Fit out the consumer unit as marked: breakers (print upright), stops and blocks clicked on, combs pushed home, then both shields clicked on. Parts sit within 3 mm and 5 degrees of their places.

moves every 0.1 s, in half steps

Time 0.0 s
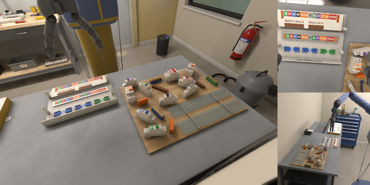C546 R438552366500600501592500538152t500408677i515590678m485590678e336430371

R501498503
B500502499
B501509496
B502518492
B503526488
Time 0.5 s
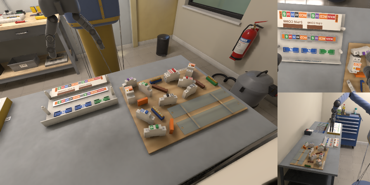C546 R440552367500600501593499537152t500408677i515590678m485590678e338430373

R508496506 B504534485
B506542482
B507549479
B507555476
B508560474
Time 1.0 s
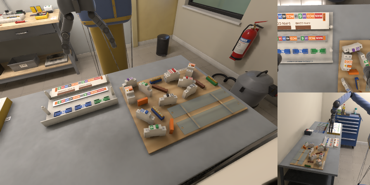C546 R453552371500600501596499529152t500408677i515590678m485590678e349430384

B509564472
B509568471
B509570470
B509570470
B509569470
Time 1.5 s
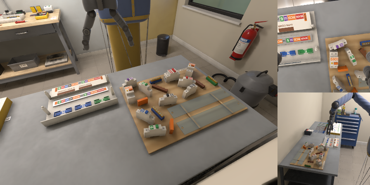C546 R471552376500600501598499519152t500408677i515590678m485590678e369430400

B509568470
B509565471
B509561473
B508556476
B507550478
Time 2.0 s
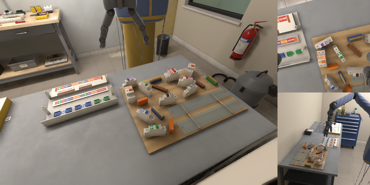C546 R486552377500600501600500509152t500408677i515590678m485590678e388430413

B505543481
B504536485
B503528488
B502519492
B501510496
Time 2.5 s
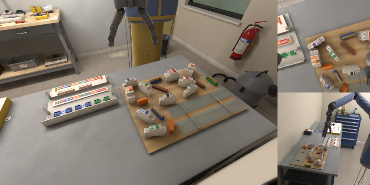C546 R494552378500600501600500504152t500408677i515590678m485590678e398430419

hold
hold
hold
hold
hold
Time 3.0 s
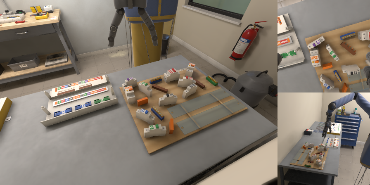C546 R494552378501600501600499504152t500408677i515590678m485590678e399430419

R512504489t500508500i500492500m500492500
R518512473500502500500t500512500i500488500m500488500
R526522457500504500500t500511500i500489500m500489500
R535528444498504499500t500509499i500490499m500490499
R544536428498506499500t500507499i500489499m500489499e553528461
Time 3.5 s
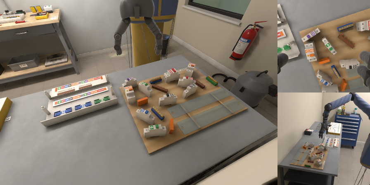C546 R500558367501600501600499501131t500422677i515575678m485575678e406434413

R549542420498508499500t500506500i500489500m500489500e564532456
R554542416498508499500t500506500i500488500m500488500e566538455
R553542415497508498500t500507500i500487500m500487500e568544457
R551544414497510498500t500508500i500488500m500488500e568546459
R552544412497510498500t500508500i500488500m500488500e572548462
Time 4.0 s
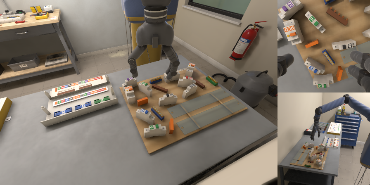C546 R513571343502600501600498493102t500433677i515557678m485557678e425443401

R554544413497510498500t500508500i500488500m500488500e575552464
R554544413497510498500t500509500i500488500m500488500e580552467
R554544413497510498500t500509500i500488500m500488500e583554469
R552544417497508498500t500510500i500488500m500488500e586554473
R542546434496506499500t500510500i500488500m500488500e575554478
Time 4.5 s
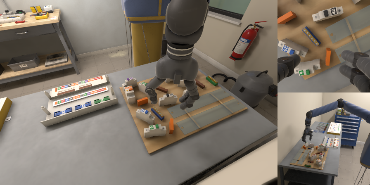C546 R527584319504600501599496485072t500446677i515540678m485540678e448456393

R530546452496504499500t500511500i500488500m500488500
R518538473t500512500i500488500m500488500
R508530488t500512500i500489500m500489500
R504516498t500512500i500495500m500495500
R503504502498502499500t500512500i500495500m500495500
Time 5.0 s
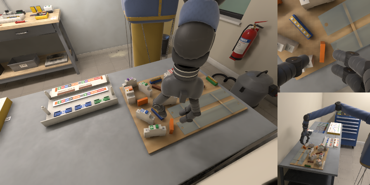C546 R530592314504600500598496483040t500463677i515526678m485526678e456465390

Rt500512500
Rt500503499i500497499m500497499
R502498504t500512496i500489497m500489497
Rt500502500i500499500m500499500
R502504501t500510498i500494499m500494499
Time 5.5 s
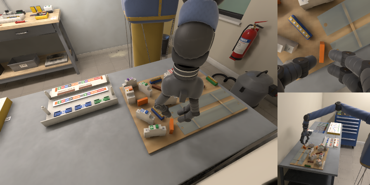C546 R530592314504600499598495483021t500475675i515519677m485519677e455465390

R500516500t500501502i500502502m500502502
R497530501t500502501i500501501m500501501
R497540501t500504499i500496499m500496499
R500544500500498500500t500515494i500488495m500488495
R502542501t500500501i500501500m500501500
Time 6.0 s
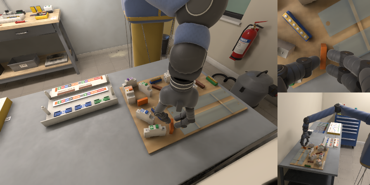C546 R530603313505600500599495483005t500485673i515513675m485513675e456471389

R501530503e515526496
R501524506e511516498
R502514504i500505502m500505502e511516498
R501504503i500502501m500502501
hold
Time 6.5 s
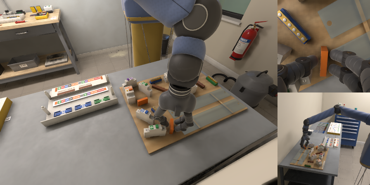C546 R529607314504600500599495483020t500478677i515521678m485521678e457474389

hold
hold
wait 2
R505496503
R505494503
hold
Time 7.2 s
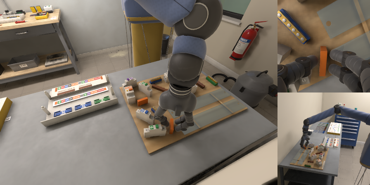C546 R530607314505600499599495483020t500478677i515521678m485521678e457474389

hold
hold
Rt500506500i500494500m500494500
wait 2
Rt500506500i500494500m500494500
Rt500501499i500499499m500499499
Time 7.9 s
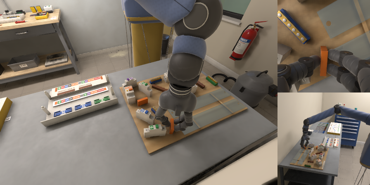C546 R530607314505600499599495483010t500483677i515515679m485515679e457474389

Rt500510496i500493497m500493497
Rt500520490i500485493m500485493
Rt500529485i500478490m500478490
Rt500527485
Ri500478490m500478490
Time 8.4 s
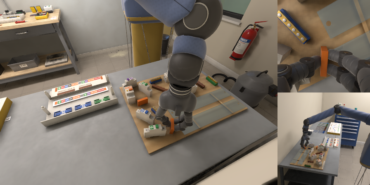C546 R530607314505600499599495483006t500486676i515514678m485514678e457474389

Rt500526486
hold
hold
R501480503
R501460503
R502436504
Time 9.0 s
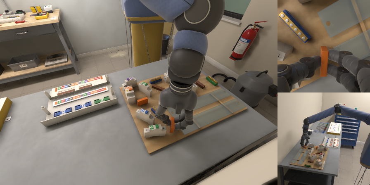C546 R530603314505600499598495483006t500486676i515514678m485514678e456472389

R501422506
R489406512500498500500e483444510
R470408526500496500500e464438514
R443434546500490500500
R420470564502486501500
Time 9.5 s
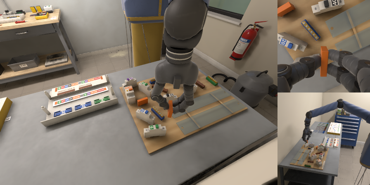C546 R523583319505600499599495487006t500486676i515514678m485514678e445456393

R409490571503484499500
R407498573503482499500e399482528
R409500574503480499500e401484532
R409498574502478501500e403484536
R407498573502478501500e405488540
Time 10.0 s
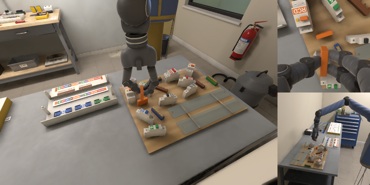C546 R498582338505600500600495504006t500486676i515514678m485514678e416450402

R409500574503478499500e408490544
R409500574503478499500e408492547
R407498573503478499500e410494550
R409498571500480500500e410498555
R410500572500480500500e413500557
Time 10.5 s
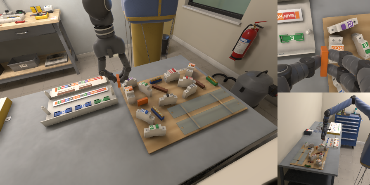C546 R473582357506600501597494524006t500486676i515514678m485514678e390447417

R410498572502482501500e415500561
R414506570502484501500
R433522556502488501500e425544546
R455538537502492501500e439574526
R477544520e463574509
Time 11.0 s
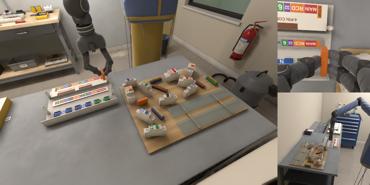C546 R453586373507600502593493537006t500486676i515514678m485514678e369454431

R493534507e484552499
R501516503e494522498
hold
R502496504
hold
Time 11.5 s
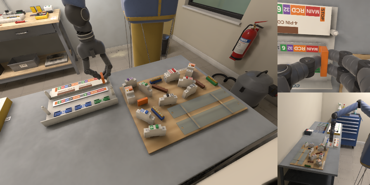C546 R452592374506600502593494537006t500486676i515514678m485514678e367460431

R502502501
R498522499501500496500
R494546498
R494554501
R500548500499500497500
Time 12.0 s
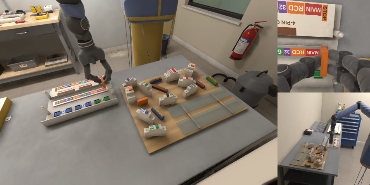C546 R451600374508600503592491537006t500486676i515514678m485514678e366466430

R503536502e502522494
R502524504e504514493
R502516504e499520497
R501514503e496530499
R501512503e491532503
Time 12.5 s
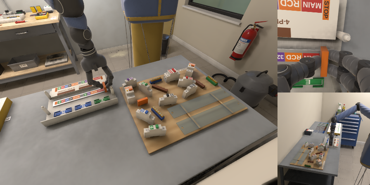C546 R451607374509600503592491537006t500486676i515514678m485514678e366471429

R502514501e496532499
R502516501e499526497
R501518503
hold
R502518504
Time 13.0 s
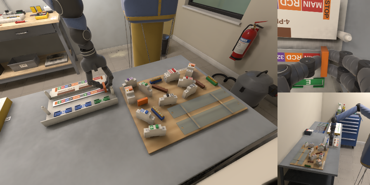C546 R451608374509600502592490537005t500486675i515514677m485514677e365474430

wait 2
R502506504t500513494i500489496m500489496
R502496504t500500501i500499500m500499500
R502496504t500499500i500501500m500501500
Rt500498500i500502500m500502500
Rt500497499i500503499m500503499
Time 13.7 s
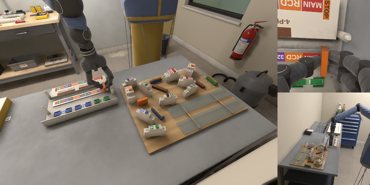C546 R451607374509600503592490537010t500484676i515516678m485516678e364474430

Rt500492500i500508500m500508500
Rt500481500i500517500m500517500
R502492501t500477501i500522501m500522501
R502478501
R502460501
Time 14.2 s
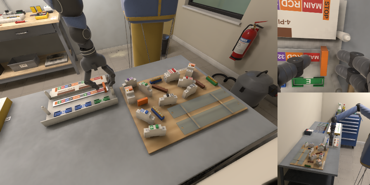C546 R451606374509600503592490537052t500462676i515536678m485536678e364473430

R503438502t500497500
R509422504e498464511
R537420510501500503500e513460495
R568428514e534464475
R597456517501502503500e555474455
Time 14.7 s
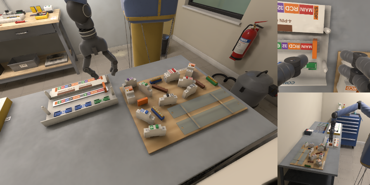C546 R458588375509600502592491537059t500459676i515540678m485540678e367463430

R614484521501502503500e572486440
R620498523499502504500e581494434
R620498523e587496436
R619498525499502502500e589498440
R619496525499504502500e592502442
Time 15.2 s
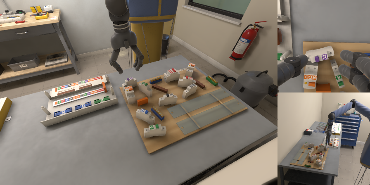C546 R489586380505600502593495535059t500459676i515540678m485540678e390460413

R619496525498504503500e599502443
R619498525e605500448
R619498525501502503500e606500453
R617498523501502503500e608506457
R618498522499502502500e612508462
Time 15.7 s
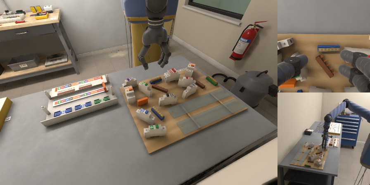C546 R520586386502600501595498533059t500459676i515540678m485540678e420459398

R615498522499502502500e611506468
R599504521499502502500e596510476
R581510516e577516482
R551516510
R527522506498500499500
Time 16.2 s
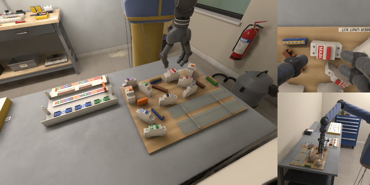C546 R544588390500600501595500531059t500459676i515540678m485540678e444461392

R509514504
hold
hold
hold
R501512506t500503500i500497500m500497500
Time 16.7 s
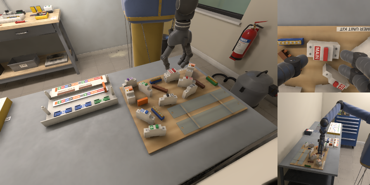C546 R545590390500600500595500531059t500459676i515540678m485540678e445462392

R498524506t500506499i500496499m500495499
R499532504t500502500i500497500m500497500
R501532503500502500500t500507499i500494499m500494499
R501528503t500499500i500500501m500501500
R501520503m500501500
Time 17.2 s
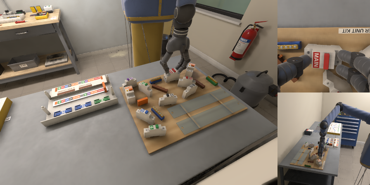C546 R545598391500600500595500530047t500465676i515535678m485535678e446469390

R501510503t500497501
Ri500501500
Ri500502500
hold
hold
R503498502
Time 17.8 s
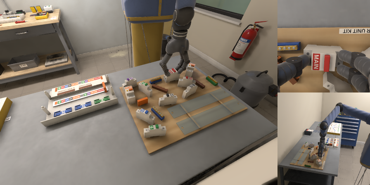C546 R544600391501600500595499530052t500462677i515536678m485537678e445470390

R503496502i500502501
hold
Ri500502501
R501498503
hold
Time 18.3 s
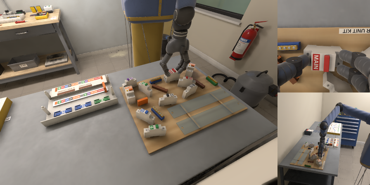C546 R544599391500600500595500530053t500462677i515538678m485537678e446469390

Ri500501500
hold
hold
hold
hold
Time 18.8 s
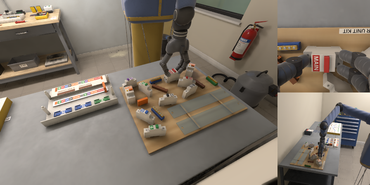C546 R544599391500600500595500530053t500462677i515537678m485537678e446469390

Rt500503500i500498500m500498500
Rt500505500i500495500m500495500
Rt500505500
R502500501t500505500i500495500m500496500
Rt500500499i500495500m500496500
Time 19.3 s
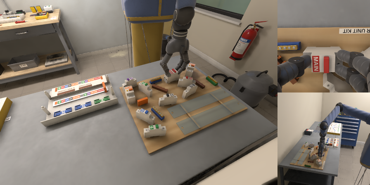C546 R544599391500600500595500530045t500466677i515534678m485532678e446469390

Ri500495500m500496500
Rt500499500i500495500m500501500
Ri500495500m500501500
R501500503499500502500i500494500
Ri500494500
hold
Rt500505499i500497499m500497500
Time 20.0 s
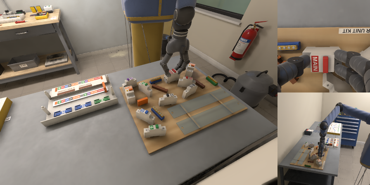C546 R545599391500600500595500530044t500464677i515528679m485532678e446469390

Rt500516495i500489496m500489497
Rt500527491i500481493m500481494
Rt500530489i500477492m500479493
Ri500476492m500479493
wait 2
R501482503e501482503
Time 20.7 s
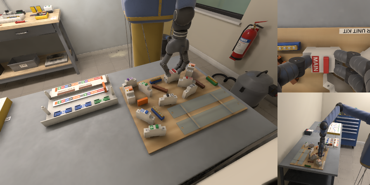C546 R544600391500600500595500530039t500467676i515528678m485530677e446470390

R501460503e497470505
R503436502e490460508
R501420503e488454511
R486404500500506500500e469442518
R463404494500514500500e454434525
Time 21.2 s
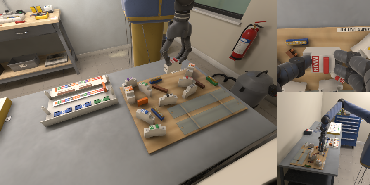C546 R542580391500600500596500527039t500467676i515528678m485530677e442457393

R430436486500524500500e434430533
R402470480500534500500e413458533
R388490477502544501500e393496529
R386496476502548501500e391512530
R388498477500552500500e394514535
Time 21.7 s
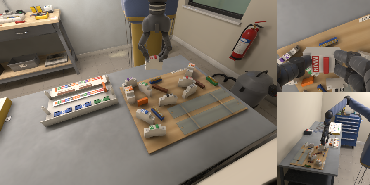C546 R514574385500600500600500491039t500467676i515528678m485530677e418449402

R389496478500554500500e397516539
R388496480499558502500e399516543
R388496480499558502500e401516547
R388496477500558500500e406518550
R388496477500558500500e408518554
